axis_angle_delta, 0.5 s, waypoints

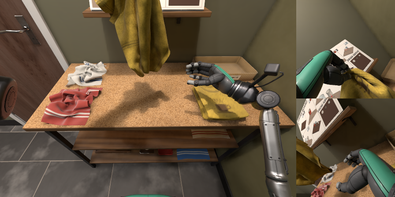R 518 -153 990, 15 98 -15, 99 -13 11, 60, tips 15 9 124, 21 84 125, 4 84 125, -12 85 122, -26 83 111. L 545 40 1287, 53 -41 -74, -59 45 -67, 1, tips 15 -38 125, 21 -54 127, 4 -52 127, -12 -48 122, -28 -49 109. Base. Head 0 38. Camera 159 0 1255, 67 0 -74, 0 -100 0

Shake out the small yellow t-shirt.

right position: 0.4 0.5 -0.1; rotation: 0.98 -0.19 0.00 2.5; gripper: 6.0; thumb: 0.0 0.0 0.0; index: 0.0 0.0 0.0; ring: 0.0 0.0 0.0; little: -0.1 0.3 -0.1
left position: -0.1 0.0 0.6; rotation: -0.13 -0.98 0.14 0.2; gripper: 0.0; thumb: 0.5 -3.8 -1.9; index: -0.2 2.2 -1.0; middle: 0.1 1.3 -0.7; ring: 0.0 0.0 0.0; little: 0.0 -0.1 0.0
base: 0.0 0.0 0.0
